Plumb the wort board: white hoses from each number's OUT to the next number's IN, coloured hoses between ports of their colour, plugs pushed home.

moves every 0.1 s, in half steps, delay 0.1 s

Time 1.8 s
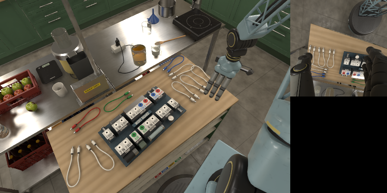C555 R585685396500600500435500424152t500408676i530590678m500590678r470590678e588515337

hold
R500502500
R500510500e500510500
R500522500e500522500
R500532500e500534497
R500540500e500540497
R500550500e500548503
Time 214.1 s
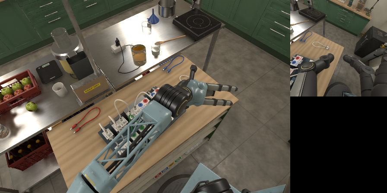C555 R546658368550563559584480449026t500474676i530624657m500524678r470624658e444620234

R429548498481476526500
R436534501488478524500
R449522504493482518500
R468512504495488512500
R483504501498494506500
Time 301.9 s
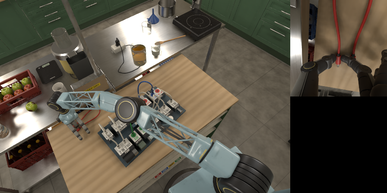C555 R361767381494600494574500433009t500482675i530619661m500514677r470619662e473671352

Ri500492506r500492506
Ri500492506r500492505
Ri500492505r500492505
R501492498i500492505r500492505
R500476497i500492505r500492505
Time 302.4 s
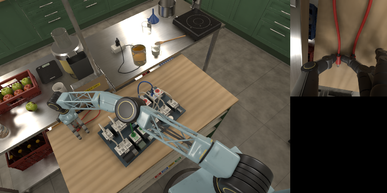C555 R361767380494600494574500433009t500483675i530609669m500514677r470608669e473671352

R495454493499502502500i500492505r500492505
R489436485496508505500i500493504r500493504
R470420464492522509500
R451406446487538515500
R443400431485552518500e519434508
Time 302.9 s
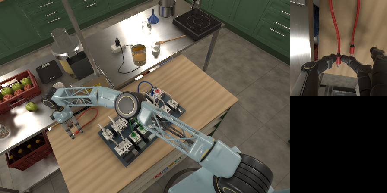C555 R354750374487599490563501422008t500483675i530599675m500515677r470598675e474659353

R446398431485562521500i500498501r500499500
R456404440489564519500
R468410447493564518500
R482416459496564515500r500497501
R498418475499564510500
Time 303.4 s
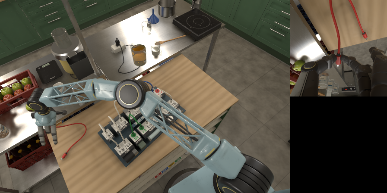C555 R343726359467594496512500401008t500483675i530597676m500515677r470597676e480636352

R507420485499564507500
R522418495500566503500e515408460
R536416507500570497500
R553410521496574492500
R565408531493578489500
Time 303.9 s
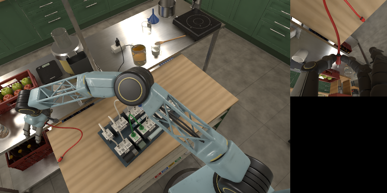C555 R348707359468594515459500409008t500483675i530597676m500515677r470595676e483616344

R578406544489578485500
R590406555484576482500
R598408561479572482500
R599412565476570482500e529484522
R602414568470566486500
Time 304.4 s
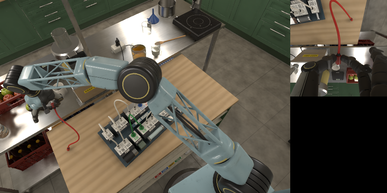C555 R373681373492599514409499459008t500483675i530597676m500515677r470594676e491601340

R604418569466560487500
R608418570462554489500
R608420570458552494500
R610422571457548498500
R614424572455544501500
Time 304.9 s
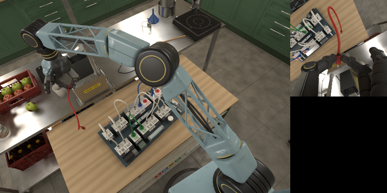C555 R400661390498599484400499507008t500483675i530597676m500515677r470594676e507596352

R613428571452540504500e590500570
R610434568451538509500e599504572
R607444566454534511500e600498561
R605450562456530515500e601496551
R601456556457526517500
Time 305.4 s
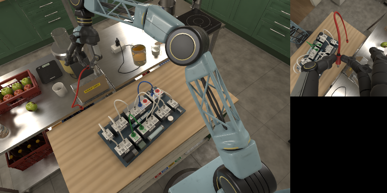C555 R424646404482587454407500536008t500483675i530597676m500515677r470594676e527594365

R600470558458524519500
R600480558459522521500
R601490556461522522500
R603502555462520523500
R607516556463520526500
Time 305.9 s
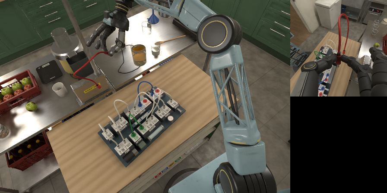C555 R452640419455560434418500557008t500483675i530597676m500515677r470594676e559595376

R610538558461518528500
R616560558464518527500
R610584556468514526500
R602598549472512524500e602588544
R590612542476510522500e587596542
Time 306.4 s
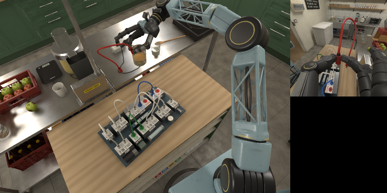C555 R479655432434527430427500568008t500483675i530597676m500515677r470594676e587611387

R581622537479508519500
R571626531484506516500
R562632529487506513500t500530483i500499500m500457473
R555634525489504509500
R546634520491502508500
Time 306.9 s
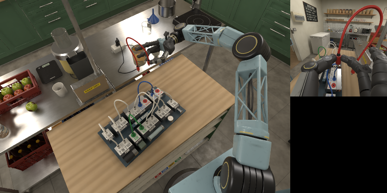C555 R497688440428508431431500573008t500483674i530596676m500515677r470594676e601637395

R531620513495502506500t500530484i500498500
R522600508496502505500
R515576504
R507562504
R502538501t500529485m500456472
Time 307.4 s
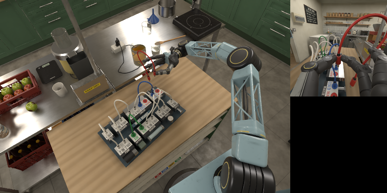C555 R503712443427503432432501573008t500483674i530594676m500515677r470594676e602655399

hold
hold
hold
hold
R500502500
